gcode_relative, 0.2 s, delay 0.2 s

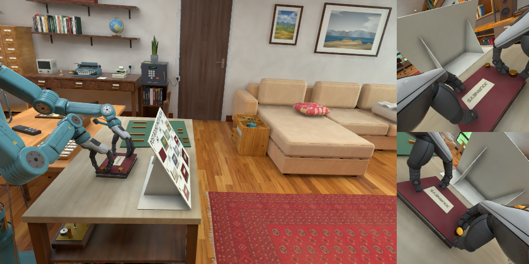R 446 -101 843, 0 0 -100, 88 -48 0, 27, tips 15 26 124, 24 67 125, 6 68 126. L 552 -6 842, -21 -27 -94, -67 74 -6, 55, tips 17 -13 124, 21 -83 125, 5 -83 125. Base. Camera 293 -1109 1388, 49 79 -36, 86 -51 6

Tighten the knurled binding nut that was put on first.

T1 G91 G1 X0.0 Y0.4 Z-0.4 A0.1 B0.1 C23.2 S26.7
T2 G91 G1 X0.0 Y0.0 Z0.0 A0.0 B0.0 C0.0 S58.6
